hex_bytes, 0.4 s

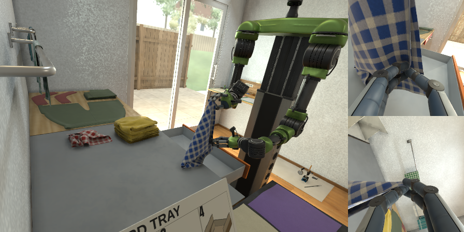R 223 232 870, -80 -9 -59, -4 -98 19, 0, tips 0 -2 144, 12 1 147, -12 -2 145. L 270 461 878, -85 31 42, 45 0 90, 0, tips 0 6 145, 12 -2 147, -12 -1 147. Base. Camera 1382, 4 36 93, 99 -12 0

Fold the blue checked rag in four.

7CF80781A8088017E4FFF80080080080080080080080080082778E7448FB80C8DDFFF8008008008008008008007F980F800800800
